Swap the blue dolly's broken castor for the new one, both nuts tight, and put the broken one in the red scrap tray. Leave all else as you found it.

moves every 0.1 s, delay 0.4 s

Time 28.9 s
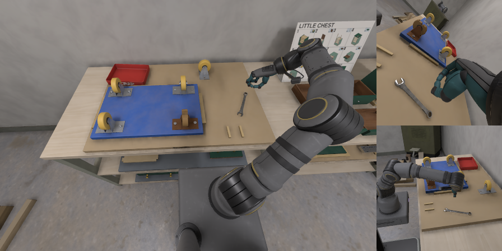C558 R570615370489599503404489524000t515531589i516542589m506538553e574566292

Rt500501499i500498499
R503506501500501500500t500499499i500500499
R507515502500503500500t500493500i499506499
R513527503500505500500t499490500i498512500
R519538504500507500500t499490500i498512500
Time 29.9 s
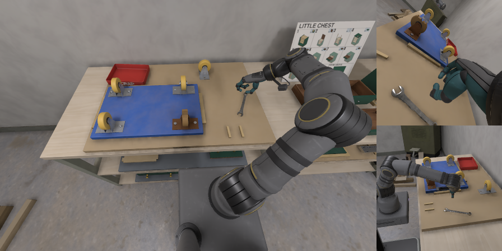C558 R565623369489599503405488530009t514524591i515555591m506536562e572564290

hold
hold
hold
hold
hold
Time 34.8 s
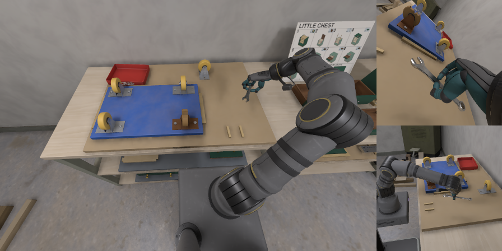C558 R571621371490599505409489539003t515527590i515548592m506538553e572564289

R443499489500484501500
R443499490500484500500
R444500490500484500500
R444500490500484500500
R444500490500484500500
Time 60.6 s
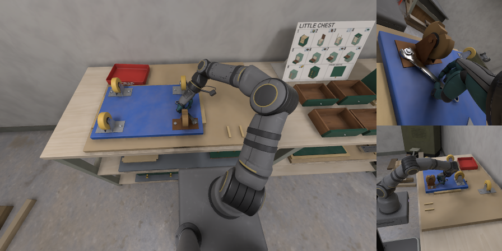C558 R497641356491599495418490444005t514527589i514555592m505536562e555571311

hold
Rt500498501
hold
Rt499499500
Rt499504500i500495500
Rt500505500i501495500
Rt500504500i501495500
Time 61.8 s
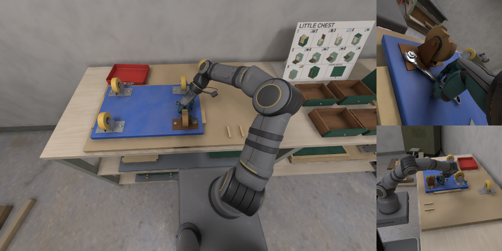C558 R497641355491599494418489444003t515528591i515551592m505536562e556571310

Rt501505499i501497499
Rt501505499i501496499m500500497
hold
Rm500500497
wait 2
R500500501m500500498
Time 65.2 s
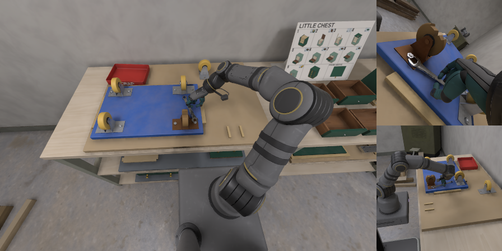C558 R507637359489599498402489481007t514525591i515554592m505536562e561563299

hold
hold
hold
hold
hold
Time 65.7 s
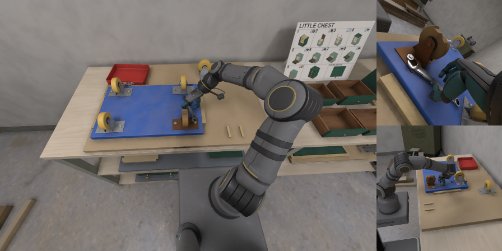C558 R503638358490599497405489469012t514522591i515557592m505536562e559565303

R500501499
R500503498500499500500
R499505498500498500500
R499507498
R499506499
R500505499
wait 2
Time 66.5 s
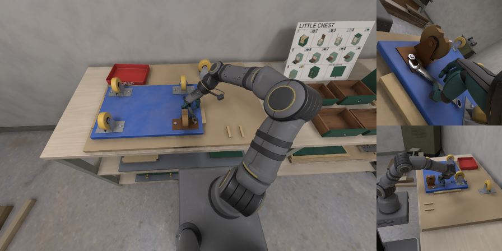C558 R503639357490599497406489468012t514522591i515557592m505536562e559566303

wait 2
Rt500505500i500495500
hold
Ri500495500
Ri500495500
Rt500502500i500495500
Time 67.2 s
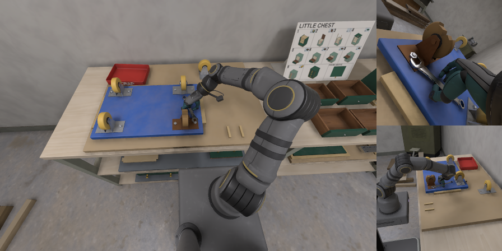C558 R503641357490599497406489468012t514522591i515557592m505536562e560566304

Ri501495500
Rt500498499i500499499
Rt501501498i501497498m500500499
Rt501503497i501496497m500500497
Rt500503499i500497499
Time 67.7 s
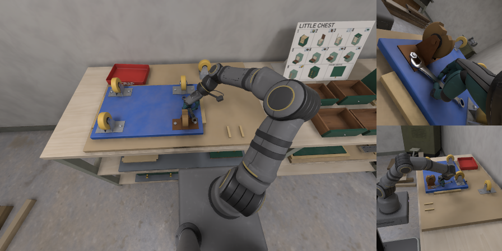C558 R503641357490599497406489468003t514527591i515550592m505536562e560566304

Rt500503499i500497499m500500497
Rt500504499i500496498m500500497
hold
Ri501495498m500500497
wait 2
Rm500501498
hold
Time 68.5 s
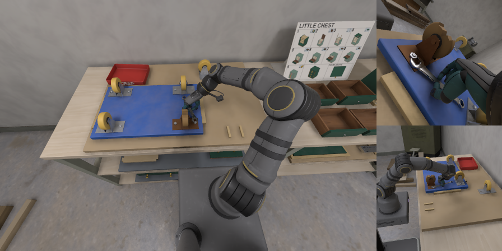C558 R503641357490599497406489468003t515527590i515549592m505536556e560566304

hold
R500500502
R500498504500499500500
R498494508500497500500
R495491511500494500500
R489490513499488500500
R484492513500482500500
R479495511500478500500
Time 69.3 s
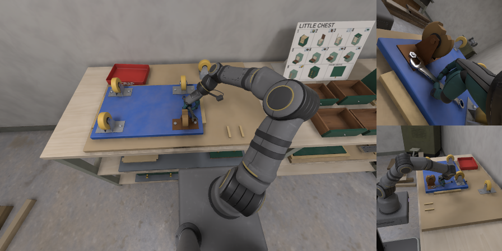C558 R503641357490599497406489467003t515527590i515548592m505537554e560566304

R475496509500476500500
R468498504500476500500
R461499500500478500500
R456499495500483500500
R456499492500489501500
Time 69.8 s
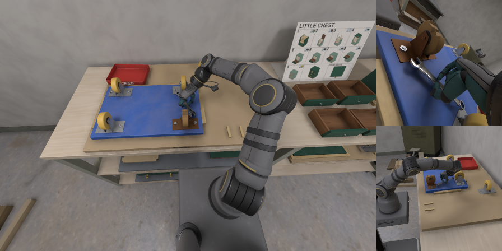C558 R497637362491599494416489447003t515527590i515548592m505537554e555573312

R465499490500501501500
R477499490500512500500
R492498491500520500500
R502498493500523500500
R508499494501524501500
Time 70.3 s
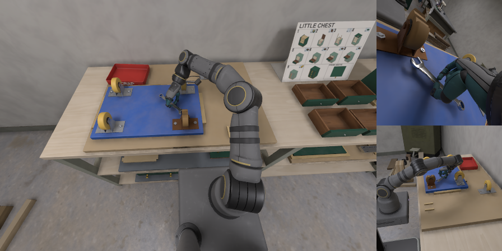C558 R480637361493599491433489426003t515527590i515548592m505537554e542582321

R510499494501524501500
R510499495500520500500
R508499496500516500500
hold
R502499499
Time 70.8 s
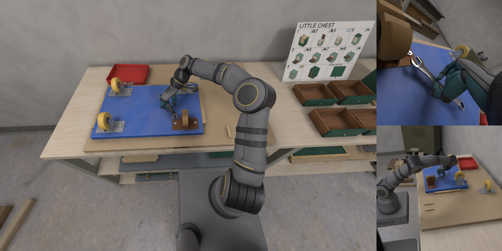C558 R477637358490599494415489449003t515527590i515548592m505537554e546575316

R501499500500501500500
hold
hold
hold
hold
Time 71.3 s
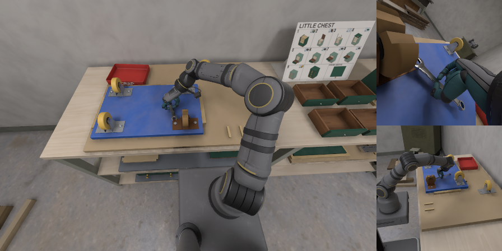C558 R479637357490599496407489465003t515527590i515548592m505537554e550568310

R498500499500496500500
R495500498500492500500
R491500496500485500500
R489499494500481501500
R487499492499478501500
R487499491499477500500
R487499491500477500500
R487499490500477500500
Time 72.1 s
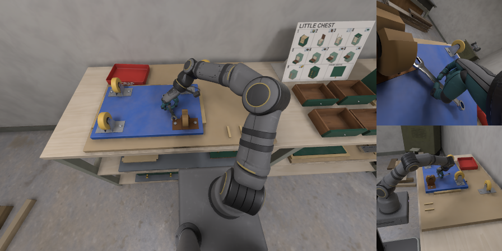C558 R478637356490599495410489458003t515527590i515548592m505537554e549570312

R488499488500477500500
R489499487500477500500
R491500486500477500500t501504500i501495497m500500499
R492499486500477500500
R493499486500476500500
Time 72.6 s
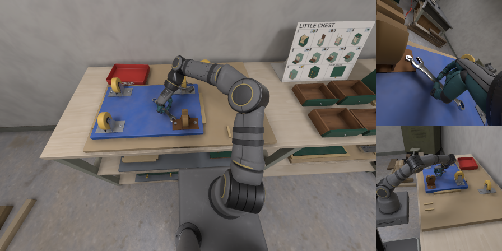C558 R472637352492599492429488430003t515527590i515548592m505537554e542577318

R493499486500477500500
R495500487500481500500t500505498i501494497
R497500490500485500500
R499499494
hold
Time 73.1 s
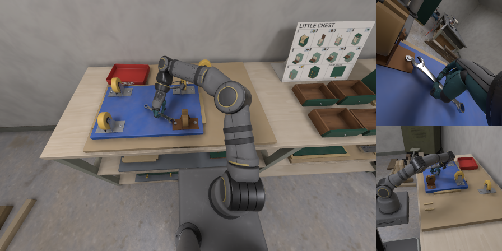C558 R468636346495599489457488410003t515526591i516548592m505537553e533582321

R500499499500499500500
hold
hold
hold
hold
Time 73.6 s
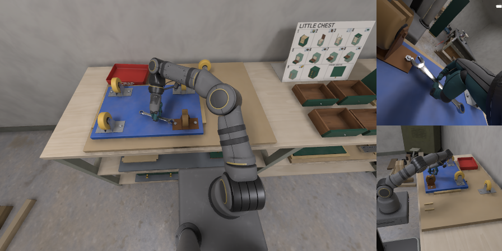C558 R467637342497599489476488404003t516526592i516547592m505537553e528584321

R500501499500497500500
R499504498500495500500
R498507497500492500500
R499509497500492500500
R500508498500494500500
R501506499
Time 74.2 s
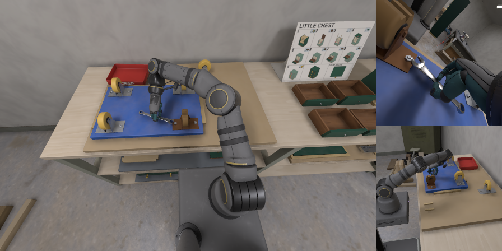C558 R466637342497599489477488403003t516526592i516547592m505537553e528584321

hold
R501501500
hold
hold
hold
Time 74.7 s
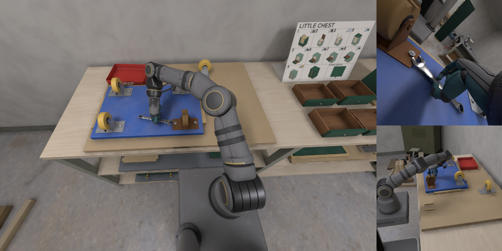C558 R466640341498599488487488402003t516526591i516547592m505537553e525586322

R501499500500499500500
R501499500500498500500
R502499501
hold
hold
hold
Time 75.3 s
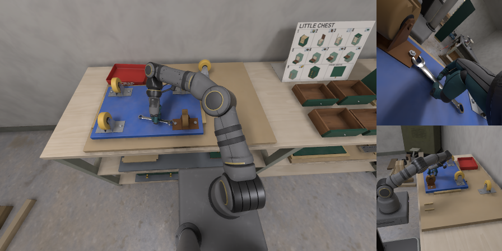C558 R466640341499599488487488401003t516526591i515548592m505537553e525586322

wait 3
R501499500500499500500
R502499499500498500500
R503499499
R503499498500498500500
R504499499
R505499498
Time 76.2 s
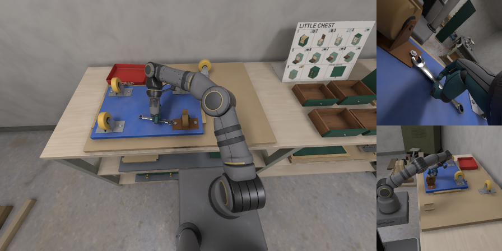C558 R466640342499599488489488401003t516526591i515547592m505537553e525587322

R506500498
R506500498t499506497
R506499498
R507499498
R506499498
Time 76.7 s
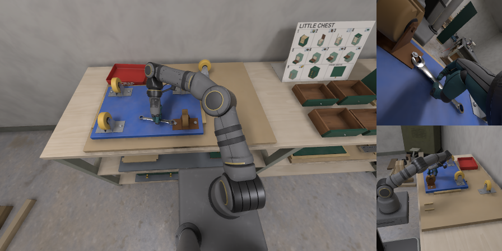C558 R467640341499599488491488401003t516526591i515547592m505537553e525586322

R506499498
hold
hold
hold
hold
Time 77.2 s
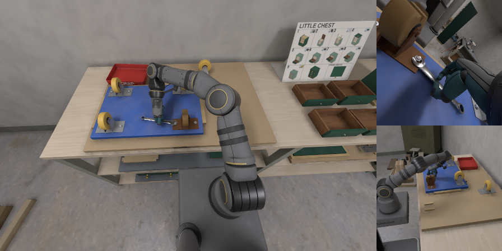C558 R470640340499599488491488401003t515526591i515548592m505537553e528584321

R501500500t500503499i501497499
Rt501500500i500499500
Rt500499500i500501500
Rt500498500i500502500
Rt500497500i500503500
Rt500496500i500504500
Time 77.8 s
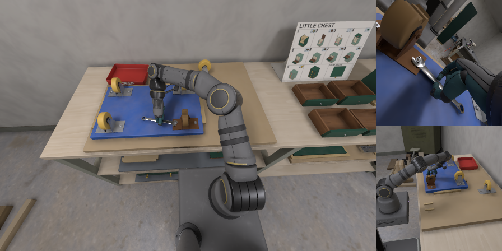C558 R470640340499599488491488401003t515526591i516548592m505537553e528584321

Ri499506500m500499502
Rt500500499i499504499m500500505
Rm500500506
Rm500500505
R498500500501502500500t500501500m500500505
R493500502502505500500
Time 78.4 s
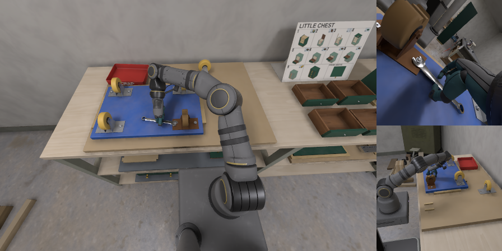C558 R470640340499599488491488401010t515522591i515553592m505537554e528584321

R484501504504508500500
R473502506505509500500m500500501
R467502506505507499500
R469501506505504499500
R478500503503500500500
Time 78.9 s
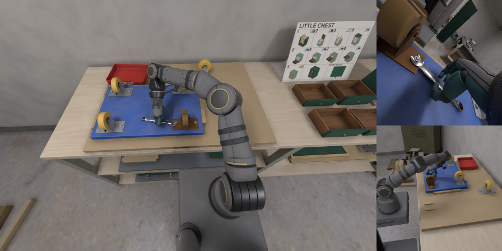C558 R469640340499599490488490401009t515524591i515555591m505537561e528583321

R488500499502497500500
R496499494501493501500
R499499490501490500500
R500499487500487500500
R500499486500486500500t499501500
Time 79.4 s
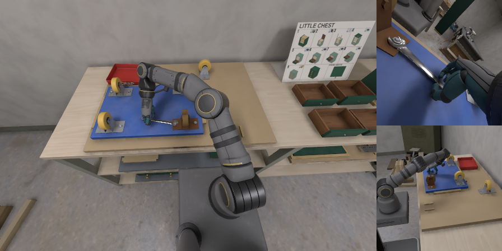C558 R458641342500600496481496402009t515524591i515555591m505537562e520587321

R500500484499486500500
R500500482500486500500
R501500483500487500500t499504498
R501500486500489500500t499505498
R501500489499492500500
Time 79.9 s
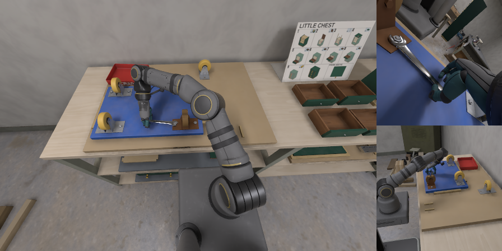C558 R456641338500600497497497400011t515521592i515555591m505537562e517588319

Rt500506498
hold
Rt500507497
hold
Rt500507497
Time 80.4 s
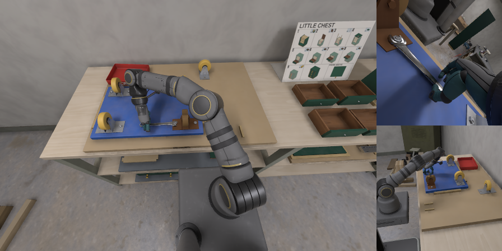C558 R457641333501600497513497401011t514522591i515555591m505537562e515586318

hold
Rt500507498
R501500496500499500500
R501500494500496500500
R502500491500493500500t500506499
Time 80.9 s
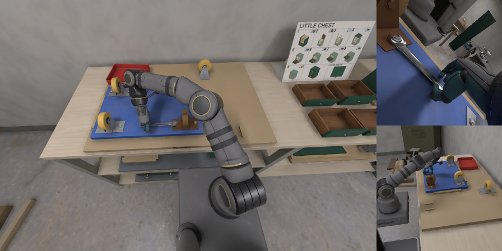C558 R457641333501600496514496401009t514523590i515555591m505537562e515586318

R503500488500490500500
R504500485500488500500
R505500484500486500500
R506500486500487500500
R505499489500489500500t500502500
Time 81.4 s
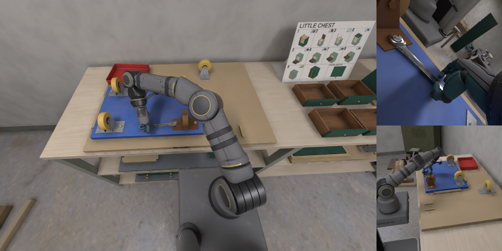C558 R457641332501600497519496402008t514525590i515555591m505537562e515586318

R504499493500493500500
R502499496500496500500t500496501
hold
Rt500496501
hold
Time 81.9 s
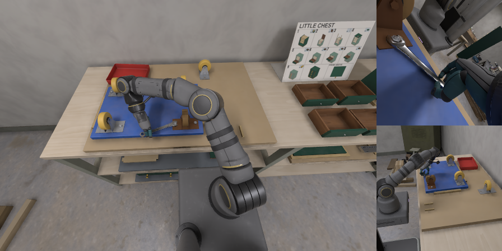C558 R459641326502600497536497407004t514529589i515555591m505537562e515584317

hold
R501494500t500494500i499505500
R500488500500504500500t500493501i499506500
R496482500499518501500t500495501
R491480500499533501500t500498500
R489481500499545500500
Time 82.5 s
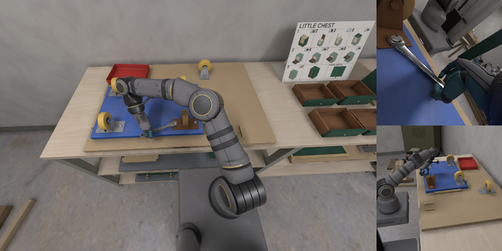C558 R459641325502600497538497408008t514525590i515555591m505537562e515583317

R490485499499549500500
R493491499499550500500
R496495499499550501500
R498498500500550501500
R499499500500551501500
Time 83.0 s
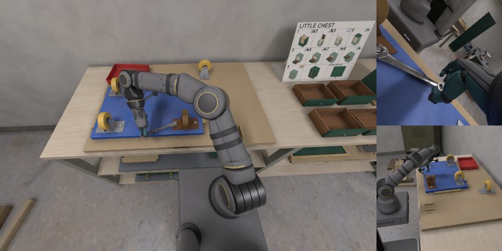C558 R456635325500600496508496400017t514519591i514560591m505537562e519579316

R499500500500551500500
R499500499500551500500
R499500500500550501500
R499500500500550501500
R499500500500550501500
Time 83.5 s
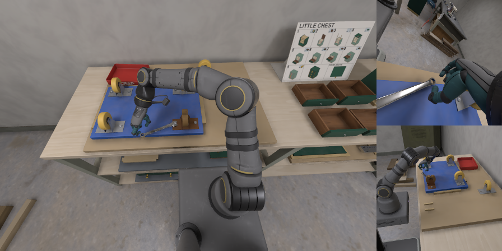C558 R453633325498600497439496421017t514519591i514561591m505537562e533567309

R499500499500550500500
R499500499500549500500
R499500499501548500500
R499499499501542500500
R499499499501535500500
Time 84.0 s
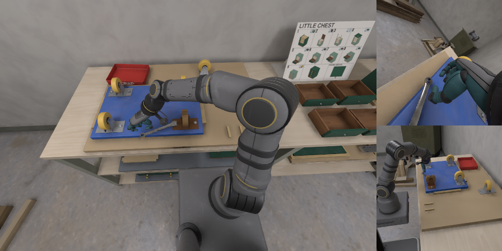C558 R452633325496600499401496485017t514519591i514561591m505537562e537554290

R499499499500529501500
R499500500500528501500
R499501499500528501500
R499502500500529500500
R499502501501530500500
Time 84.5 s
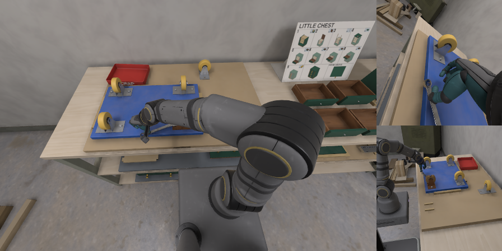C558 R452633324497600502413496550017t514519591i514561591m505537562e532549271

R499502502501529501500
R499502501501527501500
R500501501501519501500
hold
hold
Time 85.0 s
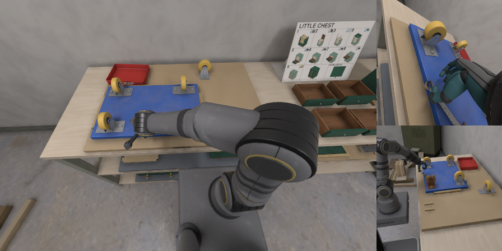C558 R451634324498600503441497580017t514519591i514561591m505537562e531550272

hold
hold
hold
hold
R502504498499498500500
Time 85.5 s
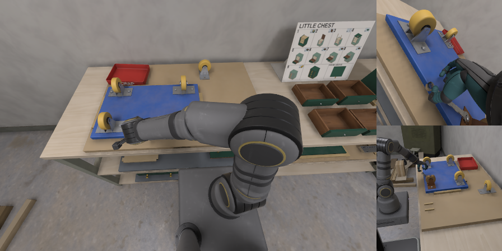C558 R451635324498600505463495593017t514519591i514561591m505537562e529551276

R503509497499497500500
R503514496499497500500
R502516497500497500500
R501514498
R501510500
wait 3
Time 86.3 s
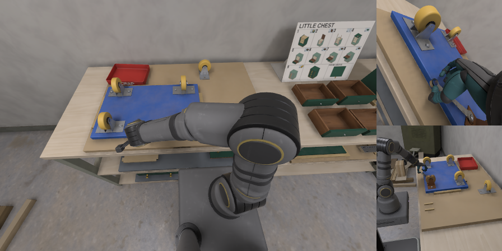C558 R452639323498600504460496591017t514519591i514561591m505537562e529551277

R501500501
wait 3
Rt500503500i500497500
Rt501505500i501495500
hold
Rt500503500i500495500
Ri500495500
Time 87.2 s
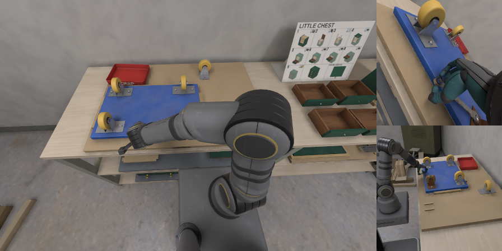C558 R452642322498600504459496591017t514519591i514561591m505537562e528551279

Rt500501500i501495500
Rt500502500i500497500
Rt500500499i500499499
Rt500502498i500497498m500500498
Rt500503498i501496498m500500497
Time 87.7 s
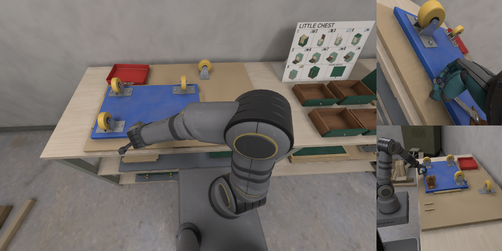C558 R452642323498600504459496591008t514524591i515553592m505537562e528551279

Rt501504498i501495498
Rm500500497
Rt500504499
Rm500500497
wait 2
Rm500500498
hold
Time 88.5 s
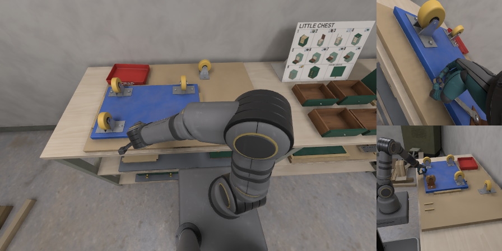C558 R452642323498600504459496591007t515525590i515552591m505537557e528551279

hold
R499499500m500501498
R496499499
R492499499
R488498498
R487492498
R488485498
R493475500
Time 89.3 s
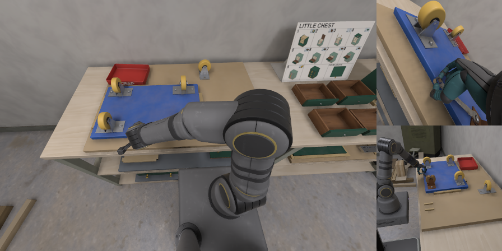C558 R451641322498600504459496591007t514525590i515552591m505538553e528552279

R497468501
R501463501
R503462501
R504461502
R506460503
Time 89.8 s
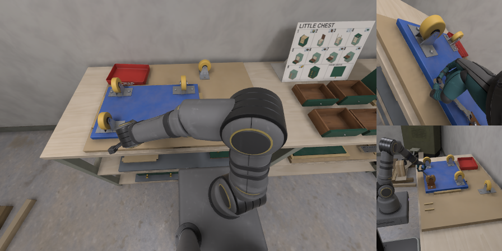C558 R446636322498600504459496591007t514525590i515552591m505538553e527552281

R510460505
R516462507
R522467510
R527472513
R531477514
